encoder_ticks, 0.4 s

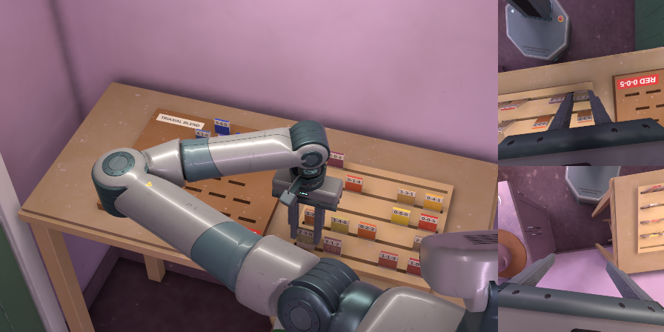R joints 103 11 -85 70 -81 102 -120, 681 -21 241, 0 0 -100, 0 100 0, 128. L joints -21 87 24 140 90 -94 65, 344 438 71, 0 0 -100, -28 96 0, 37. Torso joints 633. Base. Camera -500 -86 1316, 54 43 -72, 59 -81 -3
3221,2176,1086,2840,1131,3206,683,128,1808,3039,2318,3640,3074,982,2789,37,633,0,0,2048

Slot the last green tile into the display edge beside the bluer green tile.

3221,2175,1086,2840,1131,3207,683,128,1885,2985,2432,3578,3167,810,2719,28,633,0,0,2048
